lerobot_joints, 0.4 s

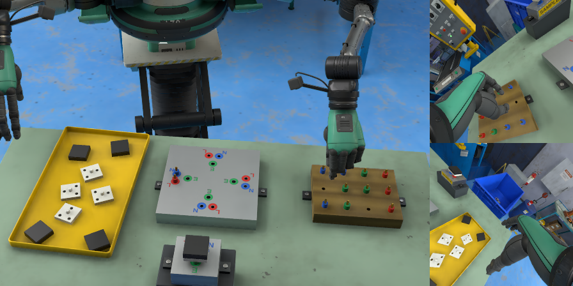R joints 97 69 -59 100 -103 88 -153, 539 -344 272, 0 0 -100, 100 0 0, 96, tips 15 -12 123, 21 106 124, 4 106 125, -13 107 122, -28 104 102. L joints 96 63 -86 93 74 -59 26, 611 298 99, 0 0 -100, -99 14 0, 12, tips 15 -27 125, 15 -66 126, 6 -43 74, -10 -40 66, -21 -39 60. Torso joints 229. Base. Camera 1456 -86 997, -73 11 -68, 15 99 0
{"right_j1.pos": 97.5, "right_j2.pos": 68.8, "right_j3.pos": -58.6, "right_j4.pos": 99.7, "right_j5.pos": -103.3, "right_j6.pos": 87.9, "right_j7.pos": -152.5, "right_grip.pos": 100, "right_thumb_x.pos": 15.0, "right_thumb_y.pos": -12.0, "right_thumb_z.pos": 123.1, "right_index_x.pos": 21.1, "right_index_y.pos": 105.6, "right_index_z.pos": 124.2, "right_middle_x.pos": 4.0, "right_middle_y.pos": 106.3, "right_middle_z.pos": 125.3, "right_ring_x.pos": -12.5, "right_ring_y.pos": 106.7, "right_ring_z.pos": 121.6, "right_little_x.pos": -28.1, "right_little_y.pos": 104.4, "right_little_z.pos": 102.2, "left_j1.pos": 95.8, "left_j2.pos": 62.5, "left_j3.pos": -85.5, "left_j4.pos": 92.7, "left_j5.pos": 73.8, "left_j6.pos": -58.5, "left_j7.pos": 26.1, "left_grip.pos": 13, "left_thumb_x.pos": 14.7, "left_thumb_y.pos": -27.1, "left_thumb_z.pos": 124.6, "left_index_x.pos": 15.3, "left_index_y.pos": -65.9, "left_index_z.pos": 125.8, "left_middle_x.pos": 5.9, "left_middle_y.pos": -43.3, "left_middle_z.pos": 73.7, "left_ring_x.pos": -9.8, "left_ring_y.pos": -40.4, "left_ring_z.pos": 66.0, "left_little_x.pos": -21.0, "left_little_y.pos": -39.2, "left_little_z.pos": 59.8, "t1.pos": 228.8, "forward.pos": 0.0, "left.pos": 0.0, "turn_left.pos": 0.0}

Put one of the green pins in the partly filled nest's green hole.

{"right_j1.pos": 97.6, "right_j2.pos": 68.8, "right_j3.pos": -58.5, "right_j4.pos": 99.6, "right_j5.pos": -103.3, "right_j6.pos": 88.1, "right_j7.pos": -152.6, "right_grip.pos": 100, "right_thumb_x.pos": 14.9, "right_thumb_y.pos": -12.0, "right_thumb_z.pos": 123.1, "right_index_x.pos": 21.1, "right_index_y.pos": 105.6, "right_index_z.pos": 124.3, "right_middle_x.pos": 3.9, "right_middle_y.pos": 106.3, "right_middle_z.pos": 125.3, "right_ring_x.pos": -12.6, "right_ring_y.pos": 106.7, "right_ring_z.pos": 121.6, "right_little_x.pos": -28.2, "right_little_y.pos": 104.3, "right_little_z.pos": 102.2, "left_j1.pos": 94.3, "left_j2.pos": 63.5, "left_j3.pos": -89.4, "left_j4.pos": 89.4, "left_j5.pos": 69.7, "left_j6.pos": -54.6, "left_j7.pos": 32.2, "left_grip.pos": 13, "left_thumb_x.pos": 14.8, "left_thumb_y.pos": -27.0, "left_thumb_z.pos": 124.6, "left_index_x.pos": 15.2, "left_index_y.pos": -65.7, "left_index_z.pos": 125.8, "left_middle_x.pos": 5.8, "left_middle_y.pos": -43.4, "left_middle_z.pos": 73.7, "left_ring_x.pos": -9.8, "left_ring_y.pos": -40.4, "left_ring_z.pos": 65.9, "left_little_x.pos": -20.7, "left_little_y.pos": -39.2, "left_little_z.pos": 59.8, "t1.pos": 227.8, "forward.pos": 0.1, "left.pos": 0.0, "turn_left.pos": 0.0}
